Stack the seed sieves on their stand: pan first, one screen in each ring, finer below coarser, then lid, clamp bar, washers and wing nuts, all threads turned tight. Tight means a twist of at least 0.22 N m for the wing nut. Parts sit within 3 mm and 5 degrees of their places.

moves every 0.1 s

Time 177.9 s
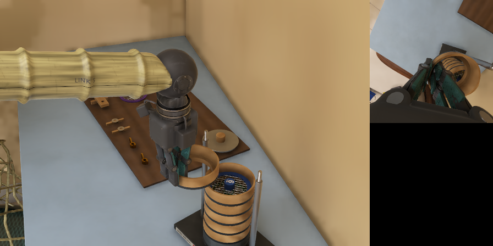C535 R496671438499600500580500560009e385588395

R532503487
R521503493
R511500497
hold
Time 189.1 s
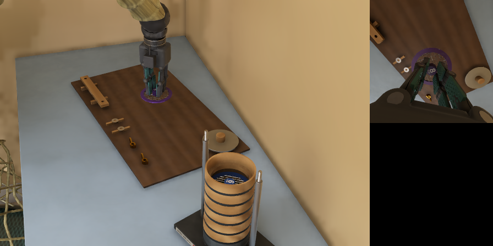C535 R480700569500600501593500463020e436566488

R526482454499507500500e493497461
R526482454499507500500e491497464
R526482455499507500500e490497466
R526481455499507500500e490498467
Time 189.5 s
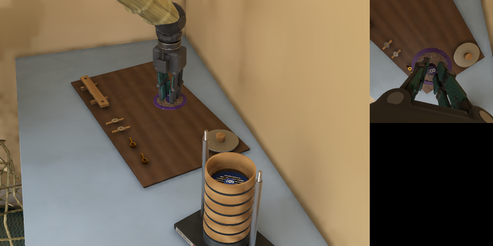C535 R490694551499600500589501454020e432565471

R527482454500507500500e489498469
R527482454500507499500e489499470
R526481454499507499500e490501472
R526482454499507500500
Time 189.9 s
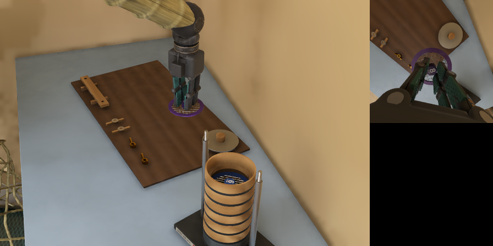C535 R502684528500600500583500444020e427565457

R527482454500507500500
R527481454499507500500
R526481454499507500500e493504481
R526482455499507500500e494506481
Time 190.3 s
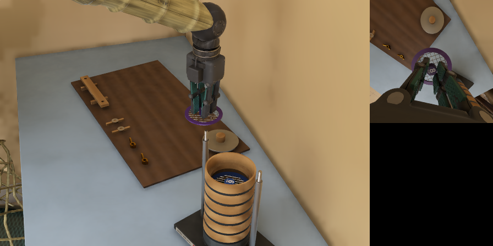C535 R513676507499600500576501435020e423567448

R527483454500507500500e495506484
R527482454500507499500e496505486
R526482454499507499500e497506487
R524484453499507500500e499507489
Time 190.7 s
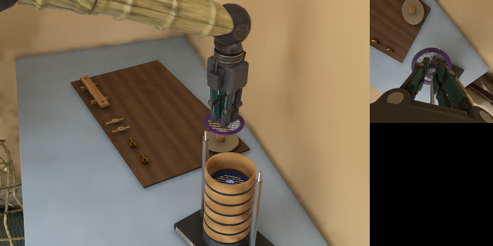C535 R524668487500600501569501427020e421570441

R522488451499507500500e499508489
R515492449499507499500e495507485
R506497447499507499500e491507480
R493502451
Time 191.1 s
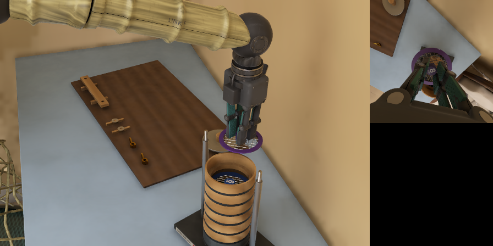C535 R530665464500600500561500420020e419573434

R485506459500501500500
R485507472
R489506483
R494503493
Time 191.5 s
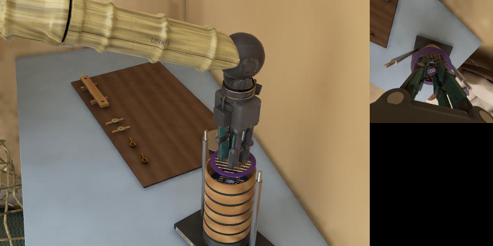C535 R524668450500600501560500420020e413574425

hold
R499499501
hold
hold
hold
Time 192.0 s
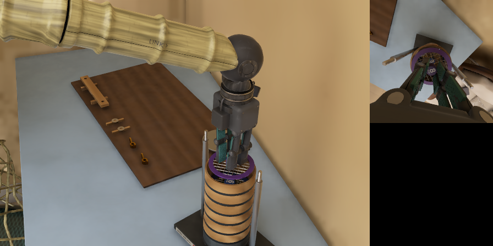C535 R524668450500600500560500420020e412574425

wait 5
R500499501
hold
hold
hold
R499503501
R499507501
R499515501
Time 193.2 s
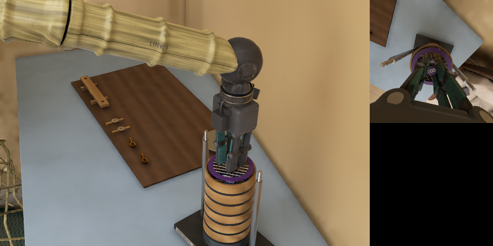C535 R524671450500600500560500420020e413575425

R500521500e504509497
R500519500e504509497
R499513501e503506499
R499505501e501502500
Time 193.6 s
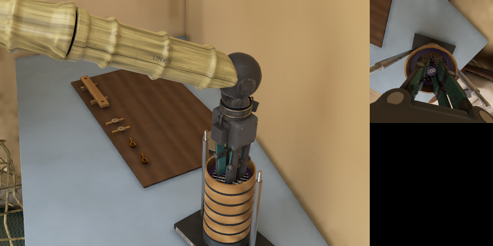C535 R524678450500600500560500420020e414578424

Re501501500
hold
hold
R500501500500500500514
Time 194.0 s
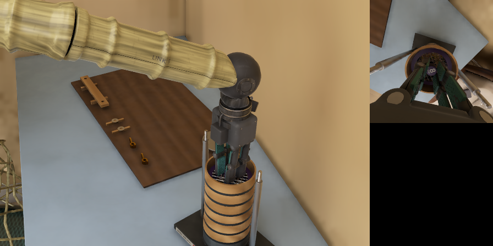C535 R524678450500600500560500420020e414578424

hold
hold
hold
R499492501
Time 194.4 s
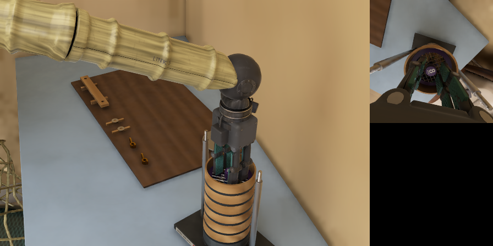C535 R524678450500600500560501420034e415578424

R500480501
R502473505499500500508
R505475513
R509483527500500500500e508494515
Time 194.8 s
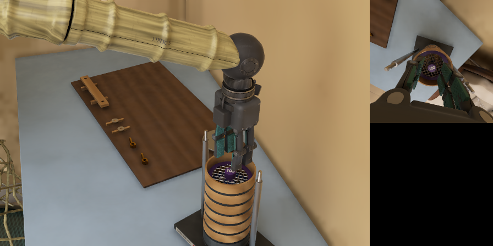C535 R525668454500600500560500420042e414574427

R513491540e515497522
R511499548e518497527
R506505553e517497528
R501511552e516498526
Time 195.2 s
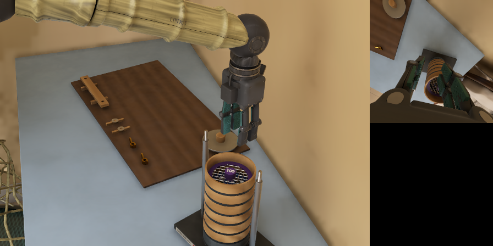C535 R530668474500600500560500420042e421572437

R499519549e515501524
R497525547e516504523
R497529546e516506523
R496529545e516507524
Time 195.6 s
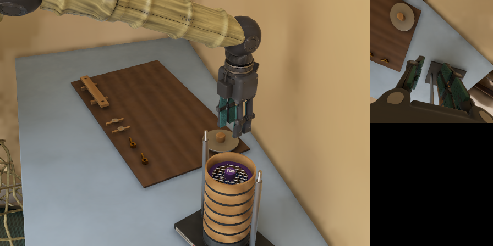C535 R529680495500600500560500420042e428574448

R496529544e516508525
R496529544e517509526
R496530544e517510528
R496530544e517512529
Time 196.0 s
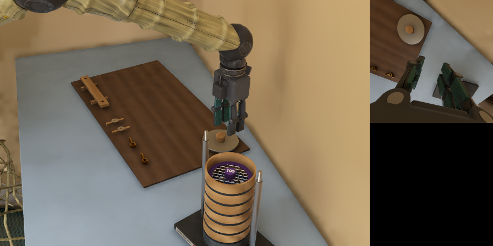C535 R528691512500600500560500420042e436578460

R496530544e516513530
R497530544e516514531
R497530544e515515532
R497529542e514516531
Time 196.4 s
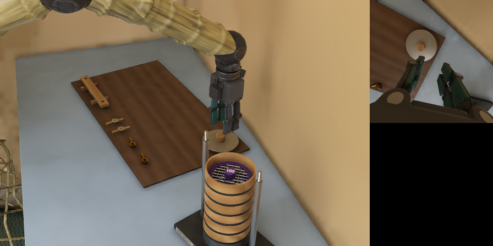C535 R528706533500600500560500420042e443584474

R496526538e512516528
R498520530e509514522
R499515520
R500509511
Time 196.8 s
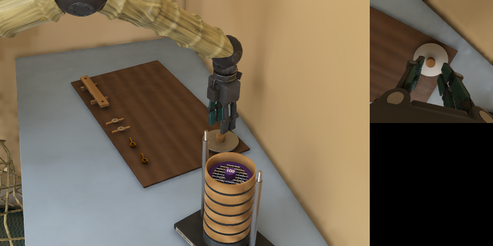C535 R527715545500600500560500420042e448590484

hold
R500500501
hold
hold
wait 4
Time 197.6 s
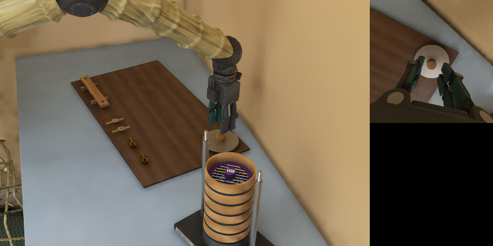C535 R527715546500600500560500420042e448590485

R499512500
R500524499
R500525499
R500516500500501500500
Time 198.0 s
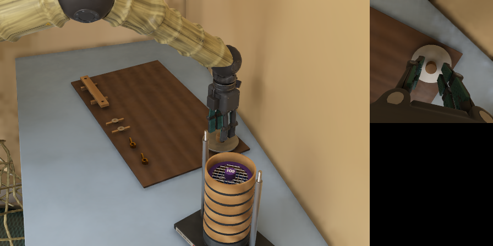C535 R527722545500600500560500420042e450595486

R499509501
R500505501
R500503500
hold
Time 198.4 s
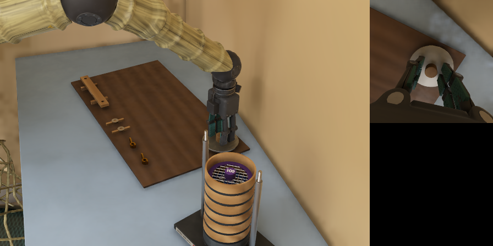C535 R528726545500600500559500420042e451597487

R499499500500500500460
R499499500500500500460
R500500500500500500460
R500500500500500500471
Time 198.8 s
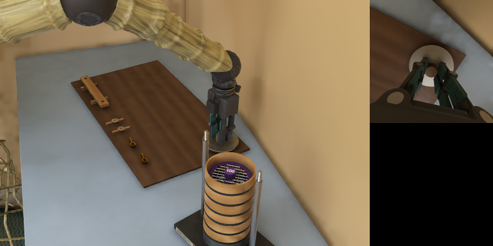C535 R527726545500600500559500420025e451596487

hold
hold
R500492500
R500483499e497491494
R501469491e493484486
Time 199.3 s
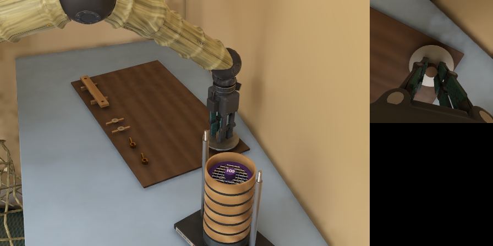C535 R527722545500600500559500420025e450594486

R502460480e489477480
R504459469e487477474
R505461463e487480471
R505464459e486483468
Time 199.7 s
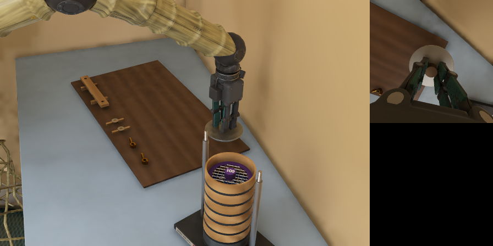C535 R528706533500600500559500419025e444585475

R505464458e485484469
R505464458e485486470
R505464458e485487472
R505465457e485488473
